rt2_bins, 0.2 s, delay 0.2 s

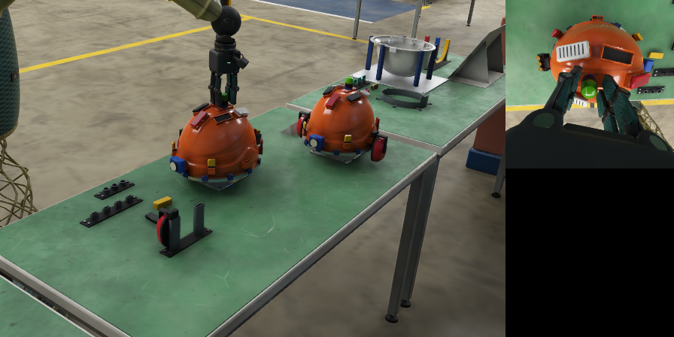R 870 -113 261, 0 0 -100, -83 -56 0, 38. Base. Camera 950 -1878 875, 1 90 -43, 100 1 5

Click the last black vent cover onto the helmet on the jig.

0 127 127 143 128 128 128 169 128 128 128
